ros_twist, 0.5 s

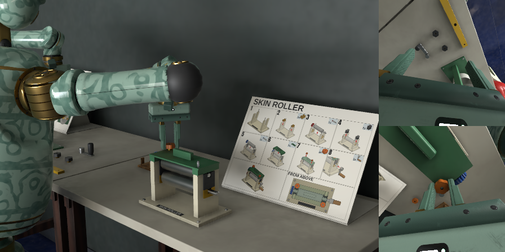R 438 -260 162, 0 0 -100, -87 50 0, 28. L 400 298 233, 0 -1 -100, -71 70 -1, 110. Base. Camera -495 -1299 547, 68 70 -23, 71 -70 -1

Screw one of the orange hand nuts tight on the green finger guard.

right_twist: {linear: {x: 0.001, y: -0.001, z: -0.001}, angular: {x: -0.01, y: 0.00, z: 0.05}}
right_gripper: {position: 0.039}
left_twist: {linear: {x: 0.000, y: 0.000, z: 0.000}, angular: {x: 0.00, y: 0.00, z: 0.00}}
left_gripper: {position: 0.110}
cmd_vel: {linear: {x: 0.000, y: 0.000}, angular: {z: 0.000}}
